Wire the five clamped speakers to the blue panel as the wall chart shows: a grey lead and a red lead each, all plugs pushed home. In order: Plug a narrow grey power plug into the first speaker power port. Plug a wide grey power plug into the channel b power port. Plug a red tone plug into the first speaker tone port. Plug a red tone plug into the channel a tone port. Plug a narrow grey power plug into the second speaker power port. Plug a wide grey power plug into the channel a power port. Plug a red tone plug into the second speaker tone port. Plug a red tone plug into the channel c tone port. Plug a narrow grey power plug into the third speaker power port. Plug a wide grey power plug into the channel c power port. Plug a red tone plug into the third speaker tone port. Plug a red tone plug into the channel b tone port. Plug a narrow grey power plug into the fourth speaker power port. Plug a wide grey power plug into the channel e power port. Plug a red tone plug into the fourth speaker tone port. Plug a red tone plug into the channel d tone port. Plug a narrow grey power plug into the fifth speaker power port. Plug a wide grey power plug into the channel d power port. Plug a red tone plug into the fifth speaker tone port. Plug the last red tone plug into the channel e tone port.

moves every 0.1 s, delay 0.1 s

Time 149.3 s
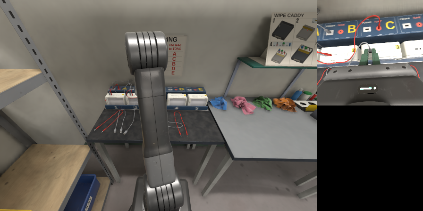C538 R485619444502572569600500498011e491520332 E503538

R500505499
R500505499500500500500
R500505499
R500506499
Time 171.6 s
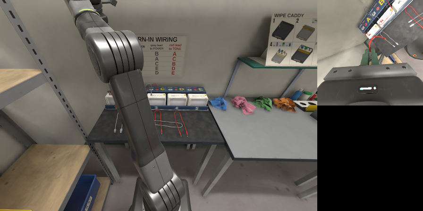C538 R429528415483592535571536439006e474519322 E503538

hold
hold
hold
hold
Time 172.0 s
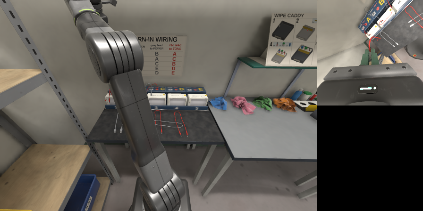C538 R429528415483592535571536439006e474519322 E503538

hold
hold
hold
hold
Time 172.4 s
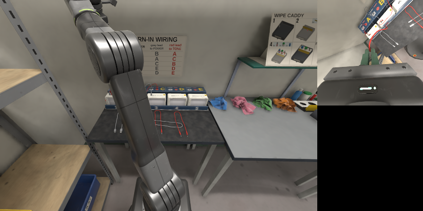C538 R429528415483592535571536439006e474519322 E503538

hold
hold
hold
hold
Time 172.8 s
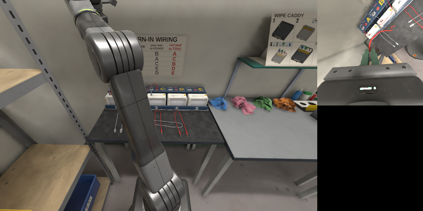C538 R429528415483592535571536439006e474519322 E503538

hold
hold
hold
hold
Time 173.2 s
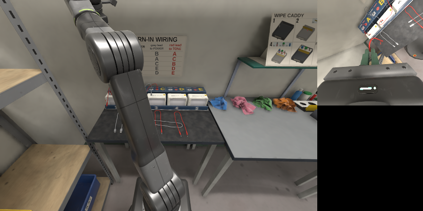C538 R429528415483592535571536439006e474519322 E503538

hold
hold
hold
hold
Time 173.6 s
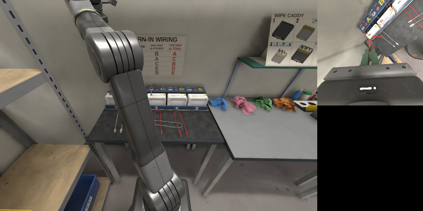C538 R429528415483592535571536439006e474519322 E503538

hold
hold
hold
hold
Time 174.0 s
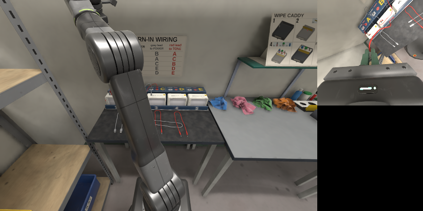C538 R429528415483592535571536439006e474519322 E503538

hold
hold
hold
hold
